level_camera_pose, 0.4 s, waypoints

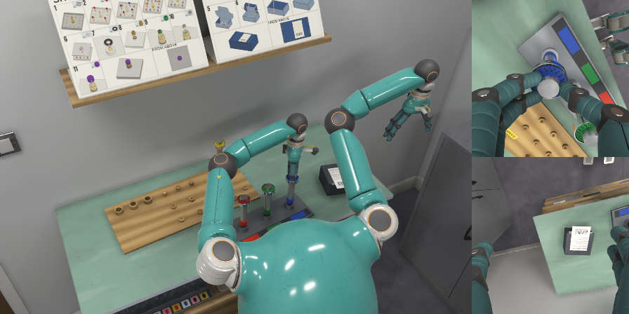R 568 970 1204, 0 100 0, -97 0 -26, 126, tips 0 -75 146, 12 74 147, -12 74 147. L 198 1180 1221, 1 100 0, -14 0 -99, 17, tips 0 17 145, 12 -17 147, -12 -16 147. Base. Camera 1376, -1 67 74, 100 1 0
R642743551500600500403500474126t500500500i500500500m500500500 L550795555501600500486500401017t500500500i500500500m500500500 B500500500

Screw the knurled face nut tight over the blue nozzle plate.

L549795555501600500428501431002t500488495i500511496m500509497
